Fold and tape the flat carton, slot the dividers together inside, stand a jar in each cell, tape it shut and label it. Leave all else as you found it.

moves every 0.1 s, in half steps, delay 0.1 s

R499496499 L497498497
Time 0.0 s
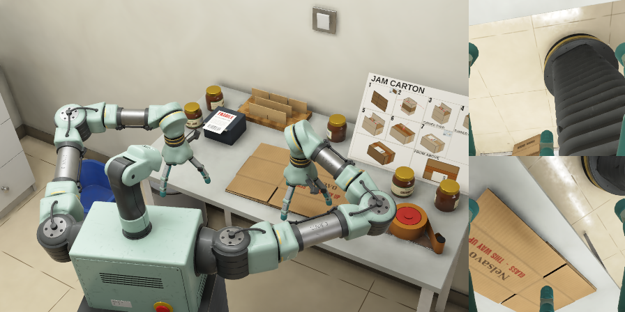C541 R531810557500600500401500517142t500418647i571541647m429541647e572771503 L441811588500600500599500483142t500582647i571459647m429459647e371749583

hold
hold
R497498497
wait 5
R491496503501494499500t500501500i499500500m501500500 L499496499500502500500t500499500i499501500m501500500
R466488525507462493500t500505500i496498500m504498500 L499490496503514503500t500491500i492505500m508505500
R432482551513426488500 L499482490506528506500t500488500i490506500m510506500
R405474572517396481500t500504500i496498500m504498500 L499476487508538509500t500489500i490506500m510506500
R392472581520382478500t500503500i497498500m503498500 L497474486510544510500t500492500i491505500m509505500
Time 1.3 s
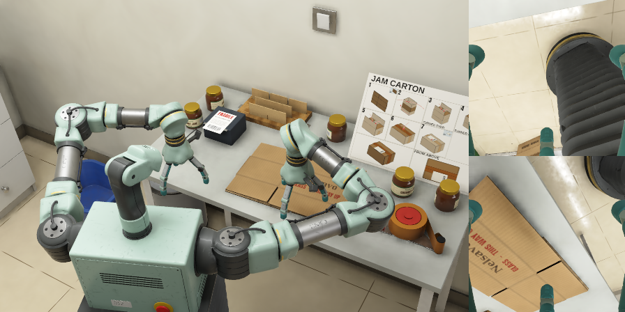C541 R528809560502600503400502502139t500422647i567539647m433539647e570770507 L442810587499600501598502478132t500574647i564463647m436463647e372748583

R388470585520376478500t500503500i497498500m503498500 L497474486511546512500t500494500i490505500m510506500
R388472585522376479500t500503500i497498500m503498500 L499472484511546512500t500495500i490505500m510506500
R389472584522376479500t500503500i497498500m503498500 L500472483511546512500t500495500i490505500m510505500
R391472585522376479500t500503500i497498500m503498500 L500472483511546512500t500493500i490506500m510506500
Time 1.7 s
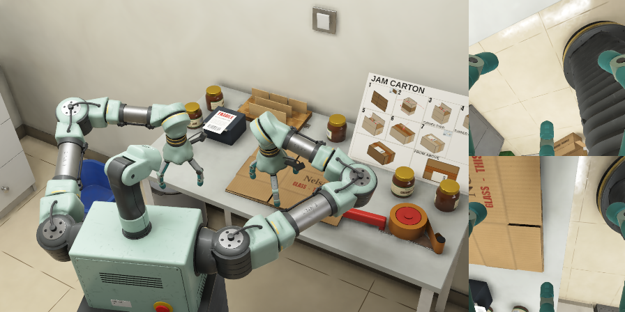C541 R511805573507598516419515443131t500426647i563537647m437537647e562765524 L442806586494600507589509456109t500565647i553469647m447470647e375742581

R392472584524376485500t500503500i497498500m503498500 L500472483511546512500t500492500i490506500m510506500
R392472587526374492500t500503500i497498500m503498500 L499472484510546510500t500492500i490506499m510506499
R394472586527374502500t500503500i497498500m503498500 L499472484510546510500t500492499i490506494m510506494
R395472587527374510500t500503500i497498500m503498500 L499472484510546510500t500492499i490506490m510506490
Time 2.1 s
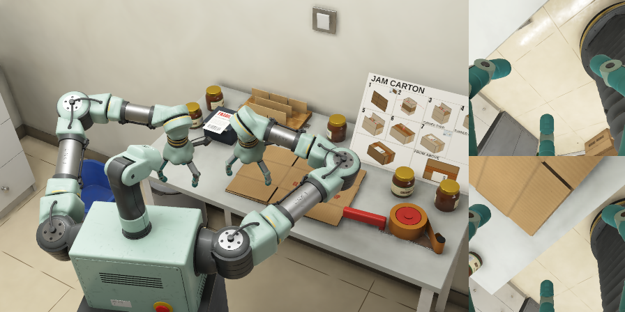C541 R495801587500595531473530408122t500430647i560534647m440534647e554761535 L442802584490598515575517436085t500556647i541476647m459476647e378735579

R396472588525376517500t500503500i497498500m503498500 L499474484511546512500t500491500i489507487m511506487
R396472588525376520500t500503500i497498500m503498500 L499474484511546512500t500488495i495503493m505503493
R398472590524378522500t500503500i497498500m503498500 L499474484511546512500t500488493i496502495m504502495
R399472588524380522500t500503500i497498500m503498500 L497474486510546510500t500488489i498501498m503501498
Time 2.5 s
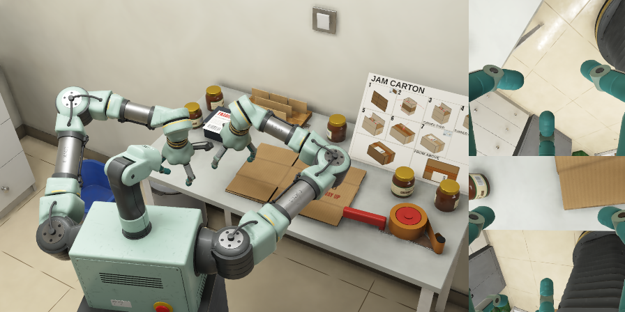C541 R478797601471590533533541415115t500434647i556532647m444532647e548765542 L442798582489597523556525421058t500545646i528484635m471484635e379729576

R403474584524386522500t500503500i497498500m503498500 L497474486510542510500t500488492i497502498
R408474580522390520500t500503500i497498500m503498500 L497476486508540509500t500487497i489507494m511507494
R422478566519410517500t500503500i496498500m503498500 L499480487507532507500t500501501i499501500m500501500
R447484543514440512500t500503500m504498500 L499486490504522504500t500502498
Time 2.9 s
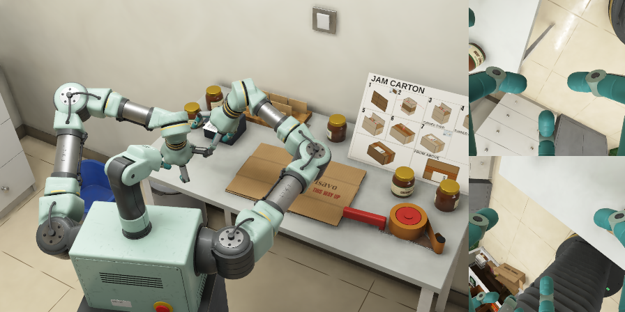C541 R462793614446582515570555454107t500437647i553530647m447530647e535766552 L442795580490595530534532412042t500529635i525486632m475485632e380724573

Rt500503500i496498500 Lt500502496
Rt500503500i496498500m504498500 Lt500496497i494503497m506503497
Rt500503500m504498500 Lt500502501i501499500m499499500
Rt500503500i496498500m504498500 Lt500500499
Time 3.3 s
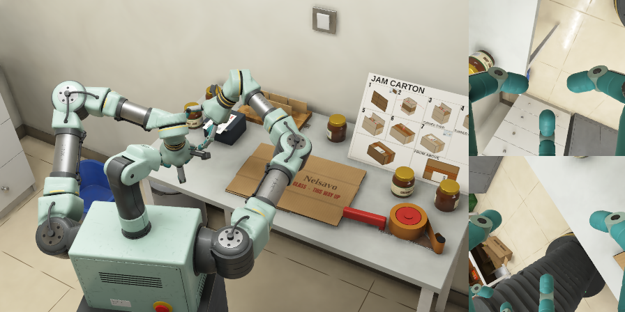C541 R455792620439579505576560476099t500441647i549528647m451528647e525764558 L442793579492594533525534409041t500530633i524486632m475486632e380722572

Rt500504500i496498500m504498500 Lt500501499
Ri496498500m504498500 Lm498499501
Rt500504500i496498500m504498500
R497496497i496498500m504498500 L496496498
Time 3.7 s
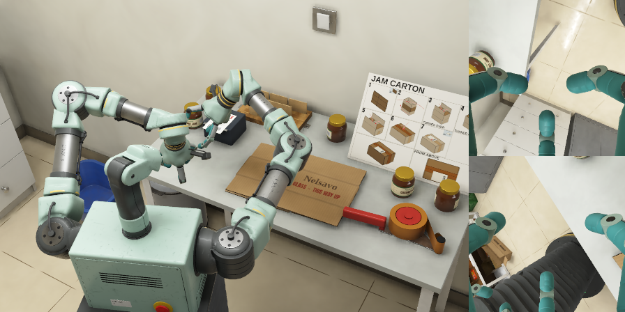C541 R456792620439579505576561476090t500445647i545526647m455526647e525765558 L442793579492594533525534409043t500530633i525485632m474485632e380722572

Rt500503500i496498500m504498500
Rt500504500i496498500m504497500
Rt500504500i496497500m504497500
Rt500505500i496497500m504497500
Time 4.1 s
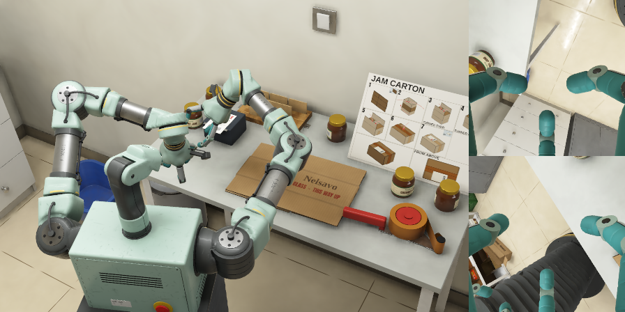C541 R455791620439579505576561476081t500449647i541524647m459524647e525764558 L442793579492594533525534409044t500530632i526485632m474485633e379722572

Rt500505500i496497500m505498500
R499498496t500505500i495497500m505498500
Rt500505500i495498500m505498500
Rt500505500i495497500m505497500
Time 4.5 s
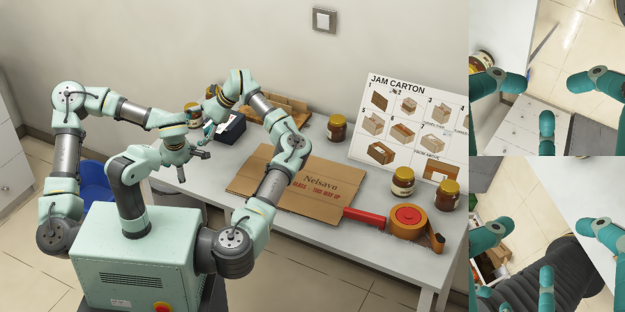C541 R455791620439579505576561476069t500455647i536520647m464521647e525764558 L442793579492594533525534409044t500530632i526485632m474485633e379722572

Rt500505500i495497500m505497500
Rt500506500i495497500m505497500
Rt500506500i495497500m505497500
Rt500506500i495497500m505497500 B500500499
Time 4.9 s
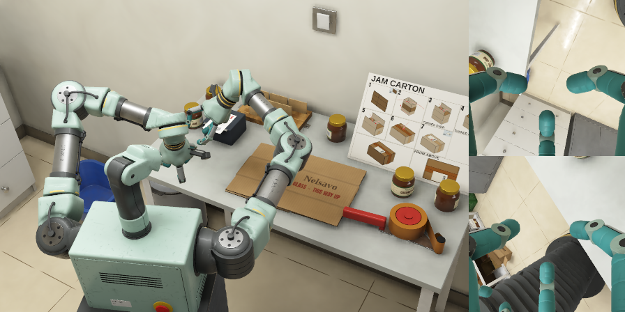C541 R455791619439579505576561476057t500461647i530517647m470518647e525765558 L442793579492594533525534409044t500530632i526485632m474485633e379722572

Rt500506500i495497500m505497500 B502500492
Rt500506500i495497500m505497500 B506500481
Rt500506500i495497500m505497500 L500498497 B511500469
Rt500506500i495497500m505497500 B514499458
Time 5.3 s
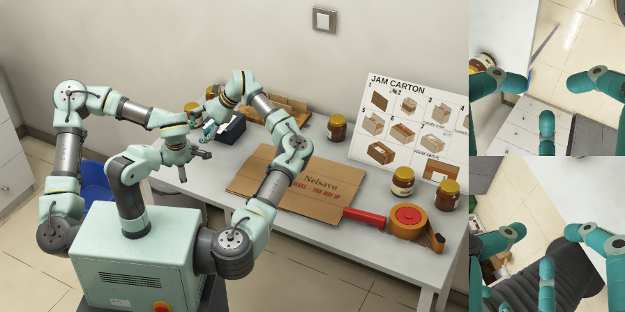C541 R459791619439579507575560475043t500468647i525514647m476514647e527765556 L444793579492594533523534409044t500530632i526485632m474485633e382722574

Rt500506500i495497500m505497500 B518498447
Rt500506500i495497500m505497500 B521498438
Rt500506500i495497500m505497500 B523498430
Rt500506500i495497500m505497500 B524498424
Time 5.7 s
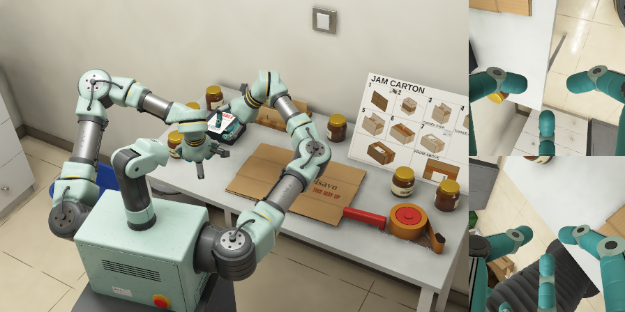C541 R481792621440579515571560464029t500476647i519511647m481511647e540765548 L461793583497594534510534406044t500530632i526485632m474485633e398722587

Rt500506500i494497500m505497500 B526498420
Rt500506500i494497500m505497500 B527497417
Rt500506499i494497499m505497499 B527497417
Rt500506499i494497499m506496499 B526497419
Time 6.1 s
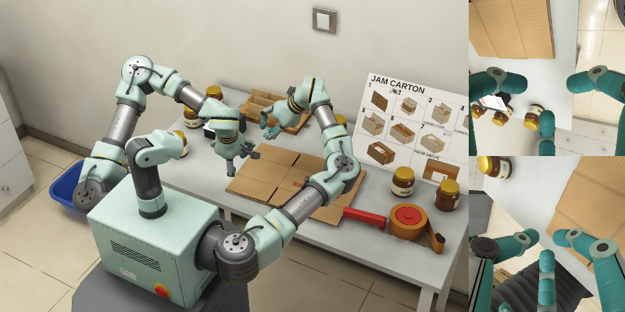C541 R515791616445579528561560449016t500483647i513508647m487508647e557765532 L487793584505594534489534407044t500530632i526485632m474485633e427722601

Rt500505500i495497500 B525498422
Rt500504500i496497500m504497500 B524498427
Rt500504500i496497500m504498500 B522498434
Rt500505500i496498499m504498500 B519498443
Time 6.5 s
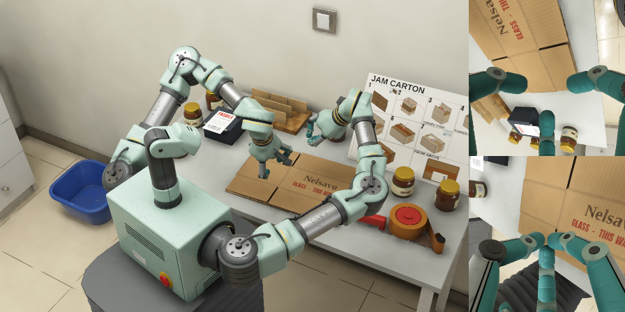C541 R548791603453579540548561437003t500489647i507504647m492504647e569765512 L513793578512594532468534412044t500530632i526485632m474485633e458722608

Rt500505500 B515499453
Rt500504500i497499499m502499499 B512500463
Rt500504497i492496496m507496496 B508500475
Rt500504497i492495496 B504500487
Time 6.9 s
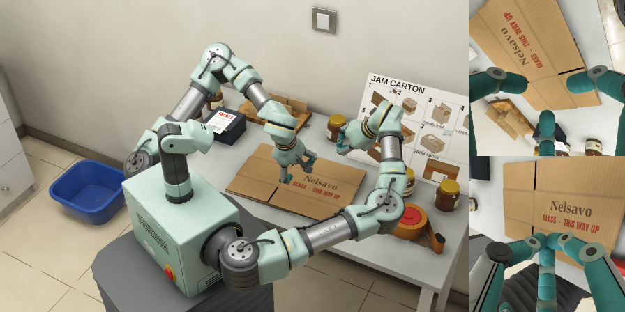C541 R567792591459579546539561431000t500492648i507504648m493504648e575765498 L529793571516594530456534417044t500530632i526485632m474485633e479722609

hold
hold
hold
hold
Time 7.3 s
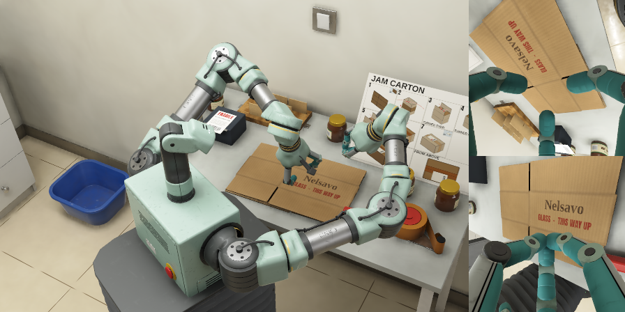C541 R569791589460579547537561430000t500492647i506503648m493503647e575765496 L531793570517594529454534418044t500530632i526485632m474485633e482722609

hold
Ri494496496
hold
hold
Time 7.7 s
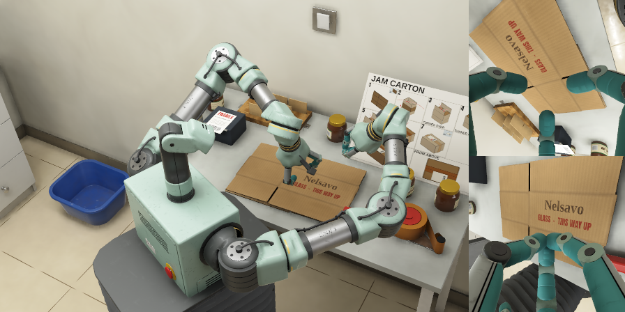C541 R569791589460579547537561430000t500492647i506503647m493503647e575765496 L531793570517594529454534418044t500530632i526485632m474485633e482722609

R487534515 L497524500
R480574534 L499552501
R469610549 L498576504
R468620556 L500584506
R466622557501498499500m506496497 L497586506
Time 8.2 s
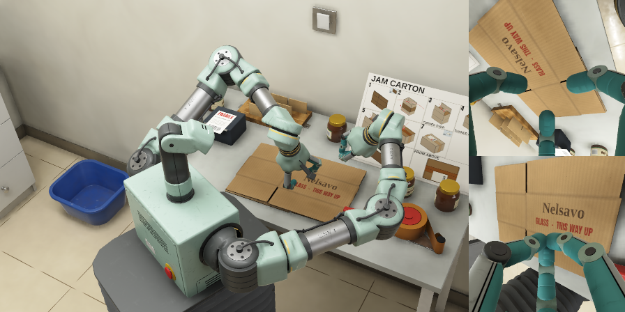C541 R567800593460579547537560430000t500492647i506503647m494503647e574770499 L531799570517594529454534418044t500530632i526485632m474485633e484726610

R466622554t500504498 L497586503
R466618549 L497586503
R474612542 L499586501
R481598529 L500588503500498500500
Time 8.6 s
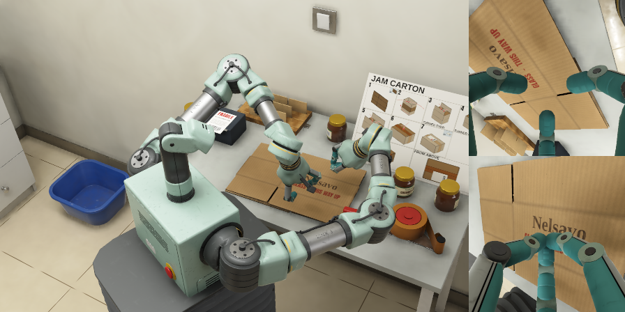C541 R562819602460579546538561430000t500492647i506503647m494503647e571781506 L531813571517594529454534418044t500530632i526485632m474485633e488734611

R487586518i494497497 L498588504
R493576507 L498588504
R496566501m505497497 L497582503
R499548499 L499560501
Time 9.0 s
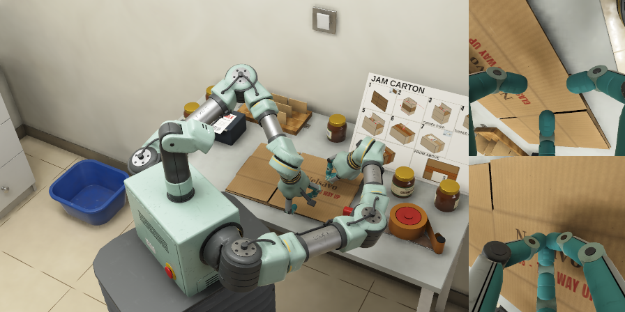C541 R560834606460579547538561430000t500492647i506503647m494503647e568789509 L531827572517594530455534418044t500530632i526485632m474485633e492743612

R497526497t500504498i495497497
hold
hold
Rt500506497i496501498
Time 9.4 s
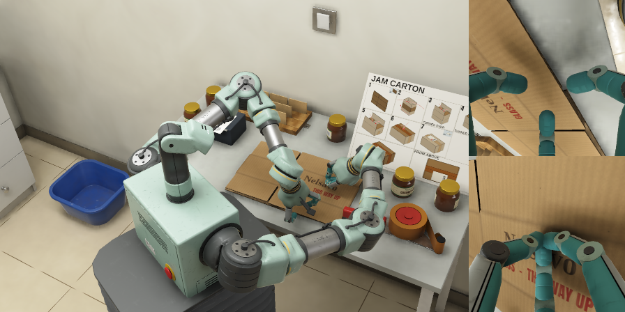C541 R560838605460578548538561431000t500489648i506499646m493499646e567792509 L531834572517594530455534418044t500530632i526485632m474485633e494749612

hold
Rt500505497
Rm505501498
Ri496502499 L501508504
L505528511
L508538517500498500500
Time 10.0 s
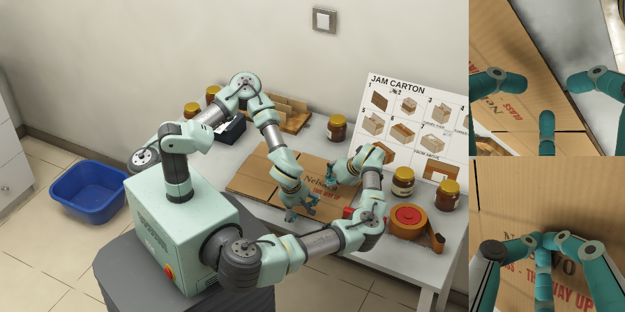C541 R560838605460578548538562431000t500489647i506499645m493499645e567792509 L531835572517594530455534418044t500530632i526485632m474485633e494749612

Rt500505498m505502499 L511534523
L511520526
L511510526e493518513
Rt500504498i497503500 L509498521
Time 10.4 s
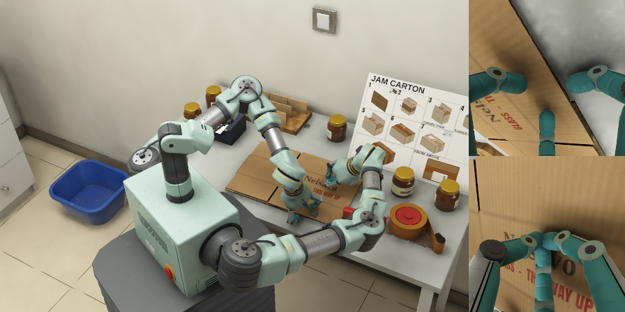C541 R560838605460578547538562431000t500489647i506499645m493499645e567792509 L533840576516594530455534417044t500530632i526485632m474485633e494753613

L508484517
L510470519
L512458527500500497500
Ri497504499 L516448534499500496500
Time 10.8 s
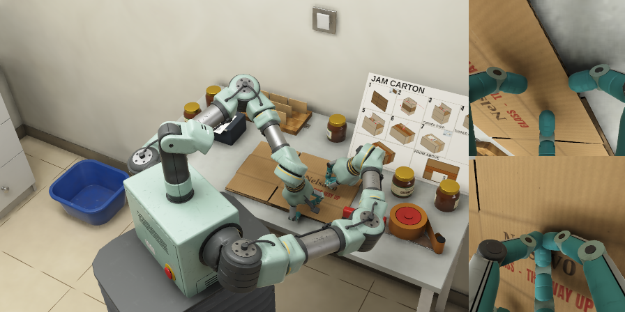C541 R560838605460578548538561431000t500488647i506499645m493499645e567792509 L535838578516594530455534417046t500533634i526485632m474485633e493753615

L519440540496500490500t500495498
Rt500504498m504503499 L522436543495500486500t500492497
L523438550492500483500t500488496
Rm502504500 L529444556490498481500t500486495
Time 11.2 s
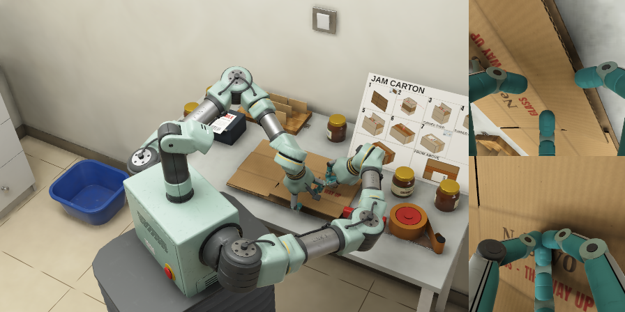C541 R560838606460578548538562431001t500487647i508498644m495498644e567792510 L537830583520594527456534417049t500539635i526485632m474485633e488748618

L531454561490498481500t500485495
Rt500504498 L529472556497498486500t500485495
Rm502504500 L519494534507498496500t500487495
Ri496505500 L504522507517498506500t500491497
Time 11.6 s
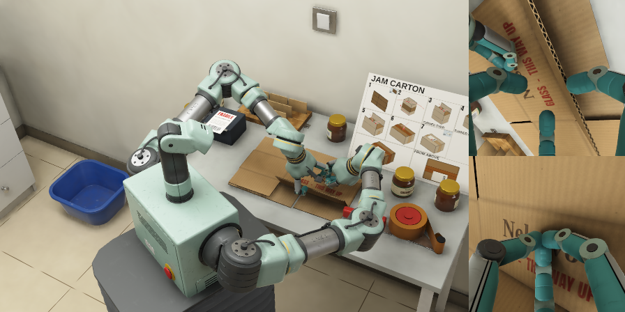C541 R560839606460578548538562431001t500488647i508498644m495498644e567792510 L541823591528593523459534415042t500528631i526485632m474485633e480746625

L492542483525498515500t500495499
Rm502504500 L485556467529498513500t500498500
L482566461531498503500t500500501
Rt500503498 L484558469527500496500t500502502
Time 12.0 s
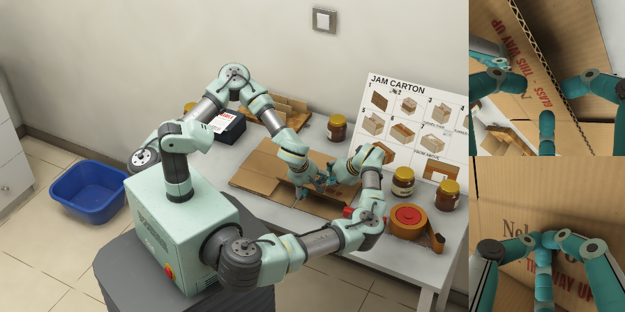C541 R560839606460578548538562431001t500488647i507498644m494499644e567792509 L540830589522591535458541419039t500523630i526485632m474485633e486746619

L489540480t500503502
Lt500504502
Lt500505501
L497500500501500499500t500504501
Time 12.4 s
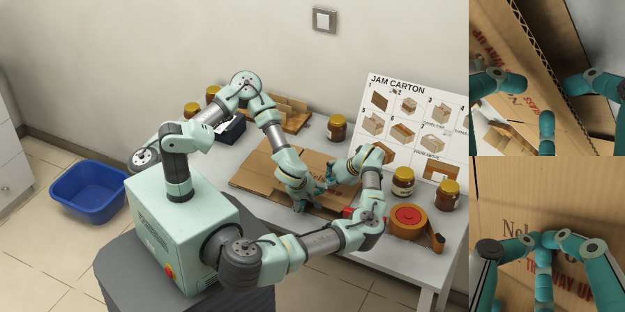C541 R560839606460578548538562431002t500487646i507498644m494499644e567792509 L539836586524587543459550424041t500527632i526485632m474485633e494748612

hold
L499498499
hold
hold
Ri496506500
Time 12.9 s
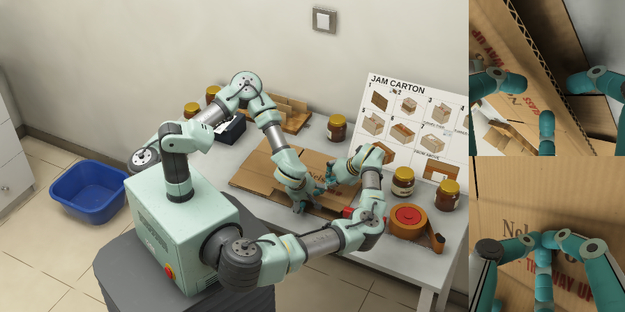C541 R560839606460578548538562431002t500487646i507497644m494499644e567792509 L539836586524586544459550424044t500530633i526485632m474485633e494748612

hold
hold
hold
hold
hold
hold
hold
hold
hold
hold
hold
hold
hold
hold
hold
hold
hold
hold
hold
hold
Rm502505501
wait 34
Rt500503499
hold
hold
hold
hold
hold
hold
hold
hold
hold
hold
hold
Ri496505500
hold
hold
hold
hold
hold
hold
hold
hold
hold
hold
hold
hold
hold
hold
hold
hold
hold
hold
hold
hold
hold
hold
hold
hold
Ri495505500
hold
hold
hold
hold
hold
hold
hold
hold
hold
hold
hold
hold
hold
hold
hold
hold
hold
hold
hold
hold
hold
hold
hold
Rm502504500
hold
hold
hold
hold
hold
hold
hold
hold
hold
hold
hold
hold
hold
hold
hold
hold
Rm503504500
hold
hold
hold
hold
hold
Rm503503500
hold
Rt500503498
hold
hold
hold
R520480489t500503499 L500498503t500494500i496502500m504502500
R546450484 L503500503499500501500
R568420479497502500500 L504500504i496502500m504502500
R575400478i497502499 L503500503t500497500i496502500m504502500
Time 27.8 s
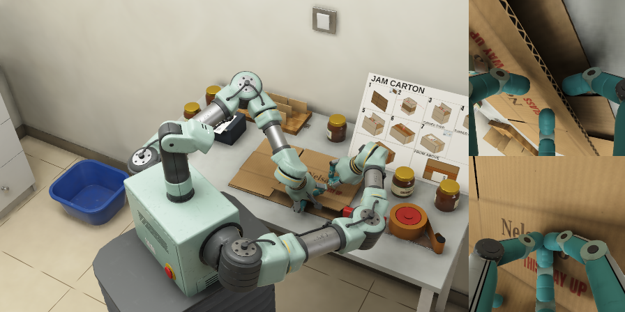C541 R564836605460579547538561430001t500488645i506502645m494502645e567790509 L539836587524587544459550424036t500525633i523487632m477487633e494748612

R567404469499498496500t500512493i483493489m517492489 L501500501500502500500t500497500i496502500m504503500
R555414459499488490500t500496501i502503502m499502502 L501500501500502500500i496503500m504503500
R539432446499468476500 L503502503499502501500t500497500i496503500m504503500
R525444434499446465500 L504502504t500497500i496503500m505502500
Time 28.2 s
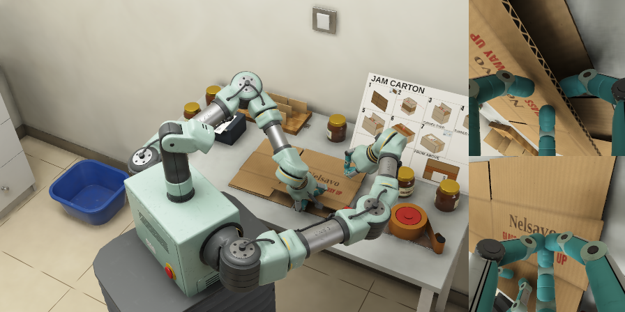C541 R575822600461580545541559431001t500489645i507502646m493502646e570780509 L540837587524587543458549424027t500522633i519489632m481490633e494749612

R512458422498430455500m500501500 L504500504t500497500i496502500m505502500
R502466415497422450500i499500500m501500500 L504500504t500496500i496502500m505502500
R496472409495418446500t500499499i499500498m502499498 L503500503t500496500i496502500m504503500
R495474408495418446500t500512492i483490486m518490486 L503500503499502501500t500496500i496502500m504503500
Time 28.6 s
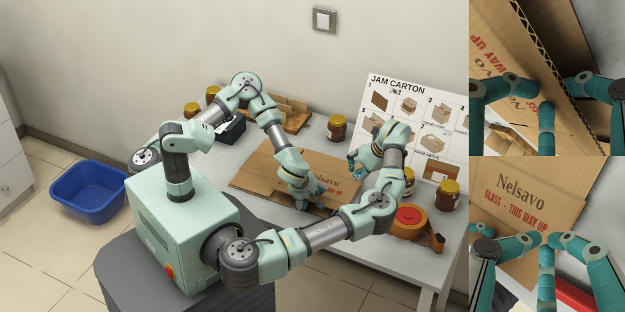C541 R577816588467589532575545452006t500485646i508505647m493504647e572770504 L541837588524587542458549424017t500518633i514492632m486492633e494749613

R493474407495418446500t500524484i470483472m530483471 L503500503t500496500i496502500m504503500
R493476407495418446500t500527481i467482465m533482464e515450435 L504500504t500501500i496503500m505503500
R493476407497418448500t500519488i473487475m527486474e514452431 L504502504i496503500
R493476407497418448500t500512493i480491484m520490483e513458430 L504502504499502499500i496503500m505504499
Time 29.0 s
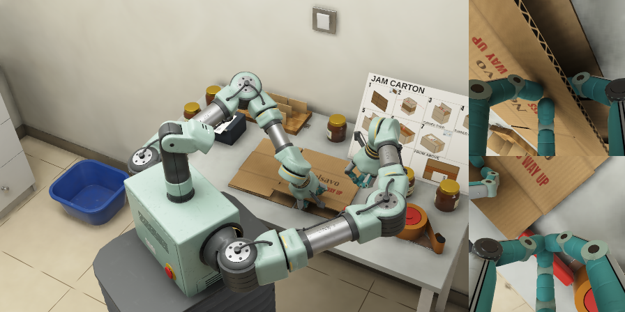C541 R577812574484597519598518490000t500491642i505500643m496500643e575761494 L542837588523588542457548424011t500517634i510494633m490493633e493749613

R493476407497418448500t500506497i487495491m513494490e510456424 L504502504i496503500m505504499
R492476411495424449500t500499500i495499497m505498496 L504502504497502500500i496503500
R493484435497444462500t500493502i503503501m498502501 Lt500494497i496503497m504503497
R491490462498466477500t500494502 L500500503494500503500t500486491i487508488m514509487
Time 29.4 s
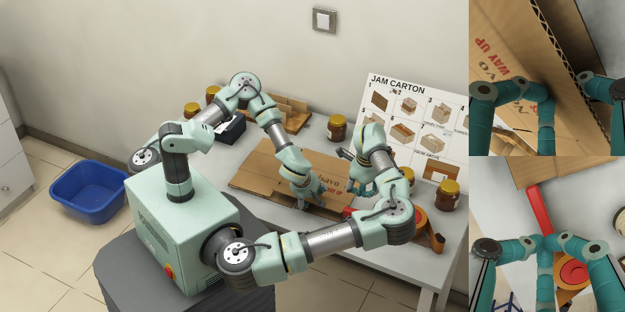C541 R577809559505599515594491532000t500489643i506501643m494501643e577754481 L543838589524588541456547424007t500519634i507496633m493496633e493750614

R472502477502474487500i502502501 L500496506479500512500t500479485i479512477m521513476
R450508479503472489500t500510495i487493490m513493490 L503490509459500523500t500478483i477514474m523514473e461526549
R428514472506466486500t500523487i473485477m526485476 L503484511441500534500t500478483e451534558
R417516469507464485500t500528482i469483468m531483468 L503482511433500540500t500479484i477514476m523514476e456544553
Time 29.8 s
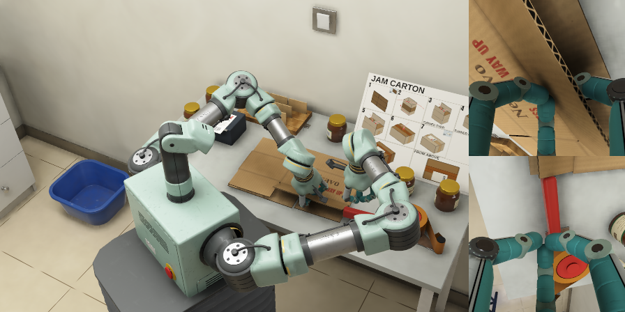C541 R573810555511598517586482547000t500488643i506501642m495500642e578752476 L543837589517594531453535419004t500516633i506496631m495496631e490751617

R413516467509462483500t500521486i473486474m527486473 L503482511428500541500
R413518467509462483500t500515490i479490482m521489481 L504482510427500540500
R414518469509460483500t500509495i486493490m514492489 L505482511427500540500
R414520474509462483500t500502498i494497496m507496495 L504482510428500538500
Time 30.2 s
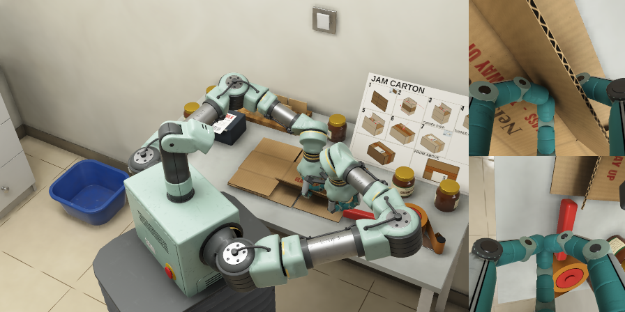C541 R561812550516596524573472562000t500491642i505500641m495500642e578752471 L543835590496600495450494413004t500516634i506496631m495496631e485757624

R409526504509462480500t500496501i502501501m499500500 L503486506447500529500
R404536536512466478500t500494502i505503503m496502502
R400542566513468476500m496502502 Lt500478481
R398544581515472478500t500503499i497499498m503498498 L497498500494500503500
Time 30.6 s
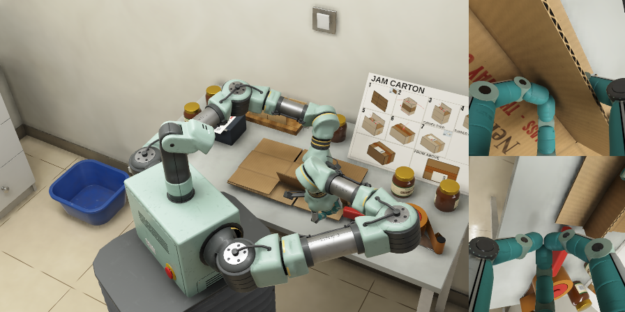C541 R547817551520592533556461573004t500485644i509501643m493501643e578753475 L544833591482593469454465419004t500517635i506496631m495496631e486763623

R398542590514480483500t500517491i480489484m520489485
R398538593513488488500t500527482i468483469m532483469
R400534596511494492500t500523485i472486474m528486473e443530649 L496498498
R405532597510498493500t500516490i480490483m521489482e438534640
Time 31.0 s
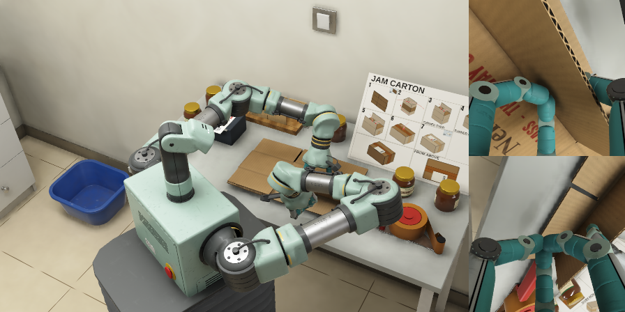C541 R532824565525587542544451576000t500490642i505499640m495499641e573756498 L544833591482593468454463419004t500517635i506496631m495496631e486763623

R422536600511500495500t500509495i487494491m514493490
R444542604513500493500t500503498i494497497m507497496
R477546603513500493500t500497501i502502502m499501501e453534573
R502548598513500493500t500494502i505503503m496503503e464530552
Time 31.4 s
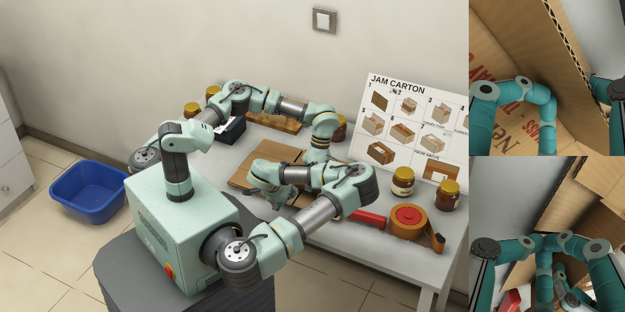C541 R521830581528584546542446573000t500488643i506499641m494499642e563761519 L543833591482593468454463419003t500518636i506498630m495498630e486763623

R522542587 Lt500477479i478511478
R527536571t500503499i497499498m504498498
R520534544t500517491i480490485m520489484
R508534517t500528482i468483469m532483468 Lm523510478
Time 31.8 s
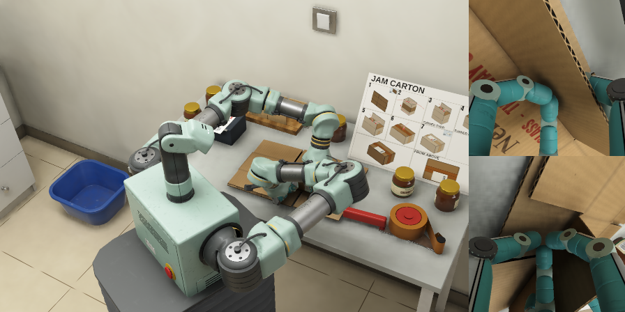C541 R523837595530581550541442570003t500486643i508501643m493500643e558765526 L543833591482593468454463419003t500518636i506500629m494499629e486763623

R501526501t500525483i469484471m531484469
Ri470485472m531484470
Rt500523485i470485473m531484471
Ri469484472
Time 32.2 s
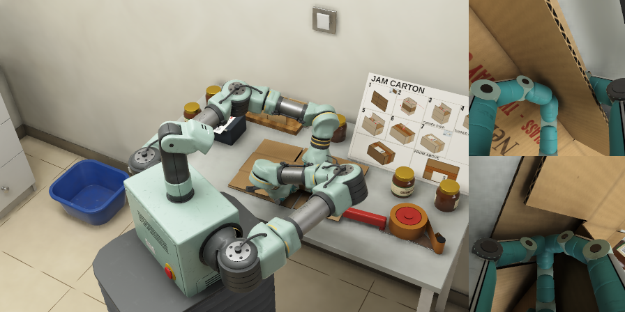C541 R524840597530581551540441570000t500492641i505500641m495501642e558768527 L543833591482593468454464419003t500518636i506499629m495499629e486763623

Rm532483470
Ri468483471m532482469
Rm533482469
Rt500521485m532482468
R499506499t500516490i474486478m527485477
Rt500510494i481489485m520488484
R499506499500500500500t500504498i488493492m513492491
Rt500498501i496497498m505496497
Rt500492503i502501502m498500501
Rt500498500i495496497m506496496
Rt500510493i481488483m520488482
Rt500519485i470482467m531482466
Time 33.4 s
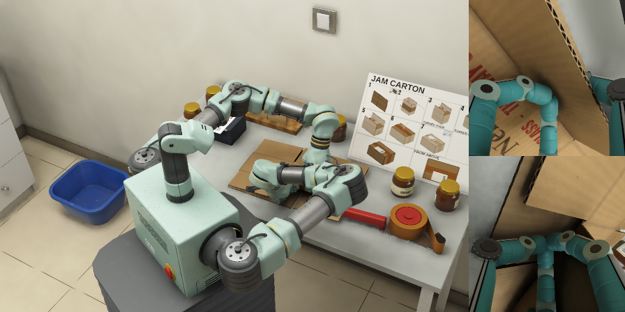C541 R524840597530581551540441570000t500491641i507502644m494502644e558768527 L543833591482593468454463419003t500518636i506499629m494499629e486763623

hold
Rt500518487i470483470m530483469 L499492499
R502502496t500519488 L494466500
R504502493i469483471m531483470 L491434503
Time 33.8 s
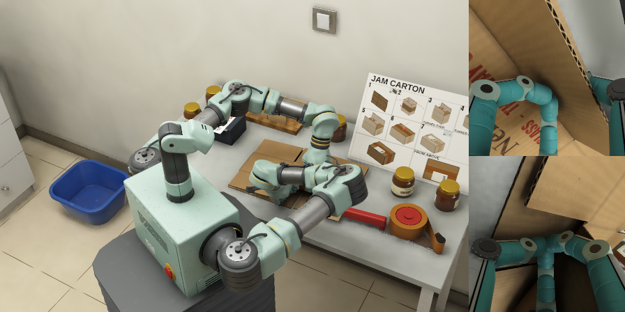C541 R524840597530581551540441570000t500493639i505501642m495501642e558768527 L543833591482593468454463419003t500518636i506499629m494499629e486763623

R516502488 L489408503
R529502481t500520488i468483470m532482469 L491396503
R544502471 L494392500
R560504462i467483469 L497392497
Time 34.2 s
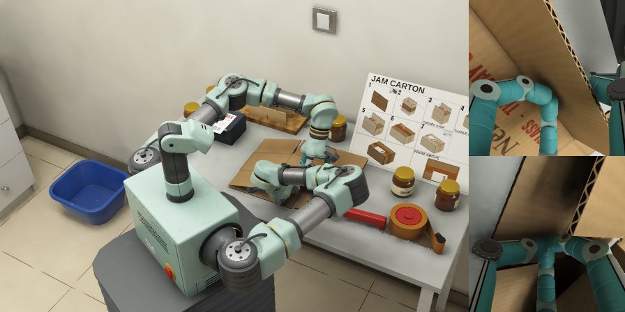C541 R525840596530581551540441570000t500493640i506501643m496502643e559768525 L542822592482593468454464419003t500518636i506499629m495499629e484756624

R573504455t500520487m533481468 L494398497
R577504451i467482468m533481467 L489408500
R565504457 L469422513
R546504470t500521486i466482467m534481466 L446436527
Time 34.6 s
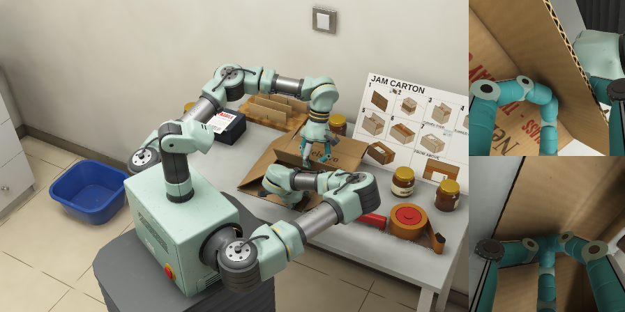C541 R534840590530581551540441570000t500494641i506502644m496502644e566768516 L542807592482593468454464419003t500518636i506499629m495499629e483747623

R526504481 L424452542
L411468549
L408482552
L407496553
